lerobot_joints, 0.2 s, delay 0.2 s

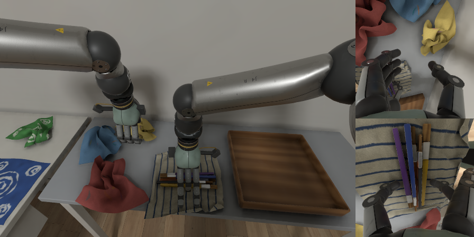R joints 109 6 -115 98 -66 24 -5, 452 5 19, -14 -2 -99, -98 -10 14, 63, tips 0 -41 140, 23 100 131, 0 39 140, -23 103 129. L joints 127 36 -121 114 -68 9 -17, 552 191 132, 26 1 -97, 97 -2 26, 60, tips 0 40 145, 23 -38 147, 0 -38 147, -23 -38 147. Torso joints 616. Base. Camera 139 9 551, 75 7 -66, 9 -100 0
{"right_j1.pos": 109.2, "right_j2.pos": 6.1, "right_j3.pos": -115.2, "right_j4.pos": 98.2, "right_j5.pos": -65.7, "right_j6.pos": 23.7, "right_j7.pos": -4.7, "right_grip.pos": 50, "right_thumb_x.pos": 0.0, "right_thumb_y.pos": -40.9, "right_thumb_z.pos": 139.7, "right_index_x.pos": 23.0, "right_index_y.pos": 100.5, "right_index_z.pos": 131.2, "right_middle_x.pos": 0.0, "right_middle_y.pos": 39.4, "right_middle_z.pos": 140.4, "right_ring_x.pos": -23.0, "right_ring_y.pos": 102.9, "right_ring_z.pos": 128.9, "left_j1.pos": 127.4, "left_j2.pos": 36.4, "left_j3.pos": -120.9, "left_j4.pos": 113.5, "left_j5.pos": -67.6, "left_j6.pos": 9.2, "left_j7.pos": -16.8, "left_grip.pos": 47, "left_thumb_x.pos": 0.0, "left_thumb_y.pos": 39.5, "left_thumb_z.pos": 144.9, "left_index_x.pos": 23.0, "left_index_y.pos": -37.7, "left_index_z.pos": 146.7, "left_middle_x.pos": 0.0, "left_middle_y.pos": -37.9, "left_middle_z.pos": 146.6, "left_ring_x.pos": -23.0, "left_ring_y.pos": -37.8, "left_ring_z.pos": 147.1, "t1.pos": 616.1, "forward.pos": 0.0, "left.pos": 0.0, "turn_left.pos": 0.0}

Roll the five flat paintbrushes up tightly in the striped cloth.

{"right_j1.pos": 109.2, "right_j2.pos": 6.1, "right_j3.pos": -115.2, "right_j4.pos": 98.0, "right_j5.pos": -65.7, "right_j6.pos": 23.8, "right_j7.pos": -4.9, "right_grip.pos": 57, "right_thumb_x.pos": 0.0, "right_thumb_y.pos": -45.7, "right_thumb_z.pos": 144.9, "right_index_x.pos": 23.0, "right_index_y.pos": 103.0, "right_index_z.pos": 128.8, "right_middle_x.pos": 0.0, "right_middle_y.pos": 43.7, "right_middle_z.pos": 146.5, "right_ring_x.pos": -23.0, "right_ring_y.pos": 102.3, "right_ring_z.pos": 129.6, "left_j1.pos": 127.3, "left_j2.pos": 36.3, "left_j3.pos": -121.0, "left_j4.pos": 113.2, "left_j5.pos": -67.6, "left_j6.pos": 9.3, "left_j7.pos": -17.0, "left_grip.pos": 48, "left_thumb_x.pos": 0.0, "left_thumb_y.pos": 39.9, "left_thumb_z.pos": 145.0, "left_index_x.pos": 23.0, "left_index_y.pos": -37.4, "left_index_z.pos": 146.7, "left_middle_x.pos": 0.0, "left_middle_y.pos": -38.3, "left_middle_z.pos": 146.6, "left_ring_x.pos": -23.0, "left_ring_y.pos": -38.2, "left_ring_z.pos": 147.1, "t1.pos": 615.9, "forward.pos": 0.0, "left.pos": 0.0, "turn_left.pos": 0.0}
